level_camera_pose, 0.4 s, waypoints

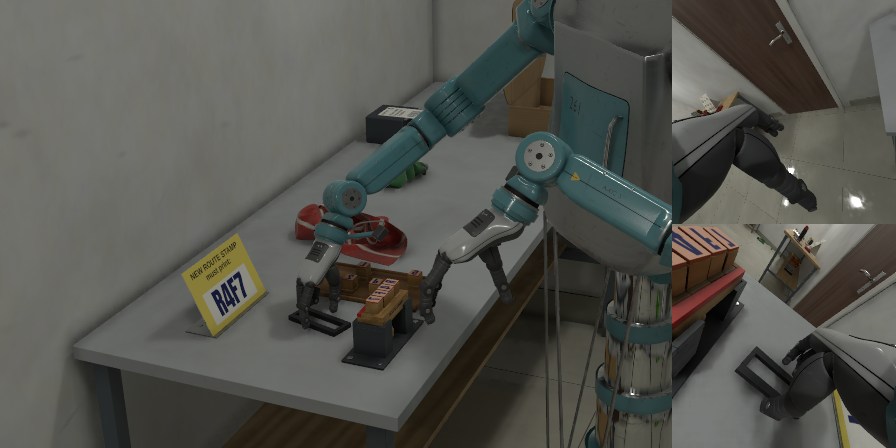R -76 964 1857, 0 100 0, -65 0 -76, 41, tips 15 8 124, 15 85 125, 6 43 74. L 146 698 1359, 0 100 0, 95 0 31, 96, tips 15 12 123, 21 -106 124, 4 -106 125. Base. Camera 984, -2 39 92, 100 5 0
R481741714500600500435500424041t500500500i500500500m500500500 L537674590500600500595500531096t500500500i500500500m500500500 B500500500

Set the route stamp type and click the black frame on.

R481743714500600500434500424038t500504500i500497500m500500499 L536674590
